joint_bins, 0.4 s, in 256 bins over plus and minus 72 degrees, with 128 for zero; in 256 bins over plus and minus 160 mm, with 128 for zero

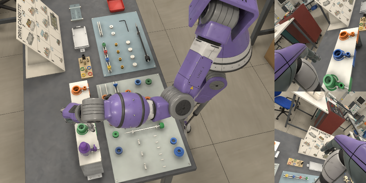R joints 120 24 -78 123 -100 102 -84, 355 3 480, 0 0 -100, 100 0 0, 96, tips 15 -12 123, 21 106 124, 4 106 125, -13 107 122. L joints 28 39 16 80 56 -83 -42, 461 442 184, 0 0 -100, -90 43 0, 96, tips 15 12 123, 23 -102 126, 6 -106 125, -10 -40 66. Torso joints 532. Base. Camera 191 944 1141, 6 -57 -82, -99 -11 0

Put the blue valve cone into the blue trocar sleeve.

128 128 128 128 128 128 128 255 128 128 128 128 128 128 128 128 128 128 128 128 108 122 137 162 126 121 143 187 128 114 129 128 141 129 128 140 128 128 128 128 129 128 128 128
